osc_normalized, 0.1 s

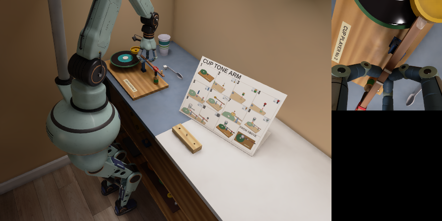R 360 187 925, -9 -1 -100, 100 -1 -9, 8, tips 0 -17 132, 8 6 130, -6 6 131. Base. Camera -249 -906 1716, 41 60 -69, 84 -55 3

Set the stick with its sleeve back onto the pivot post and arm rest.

[0.000, 0.000, -0.004, 0.000, 0.000, 0.000, 1.00, 0.000, 0.000, 0.000, 0.000, 0.000, 0.000, 0.000, 0.000, 0.000, 0.000, 0.000, 0.000]
